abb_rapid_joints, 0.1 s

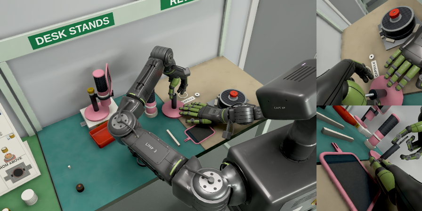R joints 53 32 -75 127 16 -68 51, 422 20 764, 31 15 -94, 73 60 34, 30, tips 56 104 75, 27 143 97, 4 154 101, -17 145 98, -40 122 85. L joints 89 28 -72 80 91 -83 -13, 530 80 889, -9 19 -98, -41 89 21, 45, tips 16 -15 125, 24 -75 126, 6 -75 125, -10 -40 66, -22 -39 59. Torso joints 258. Base. Camera -218 433 1647, 67 -24 -71, -38 -92 -4
T_ROB_R: MoveAbsJ [53.1,32.0,-74.5,127.3,16.0,-68.4,51.1], vmax, fine, tool0;
T_ROB_R: g_MoveTo 30.1;
T_ROB_R: Set_thumb [55.8,103.7,74.8];
T_ROB_R: Set_index [26.6,143.0,97.1];
T_ROB_R: Set_middle [4.2,154.5,100.5];
T_ROB_R: Set_ring [-17.2,144.9,97.6];
T_ROB_R: Set_little [-39.8,122.5,84.8];
T_ROB_L: MoveAbsJ [88.7,27.6,-71.6,80.3,91.3,-83.0,-12.6], vmax, fine, tool0;
T_ROB_L: g_MoveTo 44.6;
T_ROB_L: Set_thumb [16.1,-15.5,124.6];
T_ROB_L: Set_index [23.9,-75.0,125.5];
T_ROB_L: Set_middle [6.2,-75.2,125.0];
T_ROB_L: Set_ring [-9.9,-40.5,65.6];
T_ROB_L: Set_little [-21.6,-39.4,59.5];
Set_torso [258.2];
Set_base [0.0,0.0,0.0];

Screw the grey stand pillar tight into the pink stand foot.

T_ROB_R: MoveAbsJ [54.1,31.0,-75.8,124.9,21.3,-70.7,49.5], vmax, fine, tool0;
T_ROB_R: g_MoveTo 15.5;
T_ROB_R: Set_thumb [55.8,104.2,75.1];
T_ROB_R: Set_index [26.3,128.3,110.2];
T_ROB_R: Set_middle [8.9,124.5,123.5];
T_ROB_R: Set_ring [-16.7,144.7,97.8];
T_ROB_R: Set_little [-39.5,122.4,85.6];
T_ROB_L: MoveAbsJ [88.7,27.2,-71.6,79.5,91.4,-82.9,-13.3], vmax, fine, tool0;
T_ROB_L: g_MoveTo 29.0;
T_ROB_L: Set_thumb [7.8,-25.7,122.5];
T_ROB_L: Set_index [24.0,-75.1,125.6];
T_ROB_L: Set_middle [6.2,-75.4,125.8];
T_ROB_L: Set_ring [-9.9,-39.9,66.1];
T_ROB_L: Set_little [-21.5,-38.8,59.7];
